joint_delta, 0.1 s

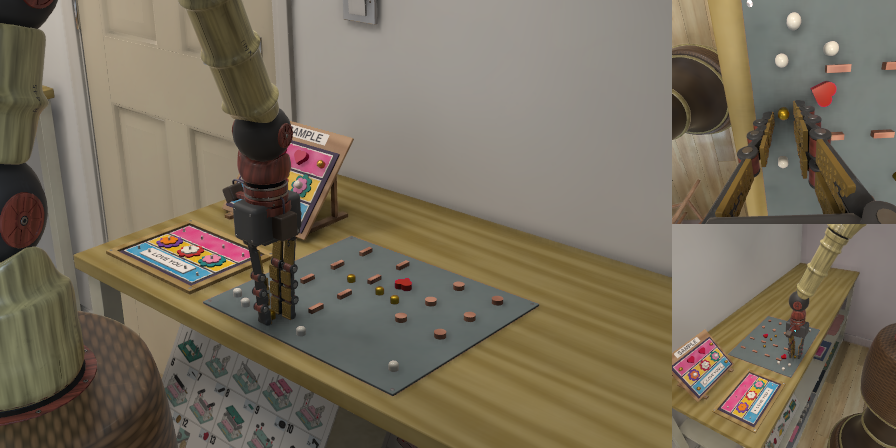R joints -41 18 40 98 0 24 104, 406 326 21, 1 1 -100, 90 44 1, 24. Torso joints 253. Base. Camera 83 -966 716, 29 87 -39, 95 -32 -3

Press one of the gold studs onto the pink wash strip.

R500501499499500502500476 B500500500
